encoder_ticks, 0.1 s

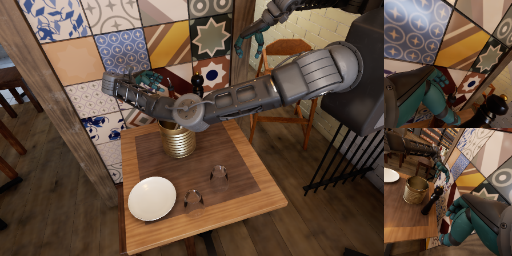R joints 96 6 -82 102 -108 71 -133, 404 188 352, 0 -1 -100, 61 79 -1, 47, tips 15 16 124, 21 78 125, 4 78 125, -12 78 122. L joints 38 59 -12 47 116 -91 -19, 530 539 253, -15 -82 -55, -98 19 -1, 82, tips 15 2 125, 21 -95 125, 4 -95 125, -12 -96 122. Torso joints 336. Base. Camera -319 692 764, 70 -23 -68, -37 -93 -7
3144,2116,1114,3205,817,2857,537,47,15,16,124,21,78,125,4,78,125,-12,78,122,2484,2721,1914,2578,3367,1009,1836,82,15,2,125,21,-95,125,4,-95,125,-12,-96,122,336,0,0,2048

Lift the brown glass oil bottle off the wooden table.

3144,2116,1115,3206,817,2857,537,47,15,16,124,21,78,125,4,78,125,-12,78,122,2482,2688,1907,2556,3349,1031,1807,82,15,2,124,21,-95,125,4,-95,125,-12,-96,122,336,0,0,2048
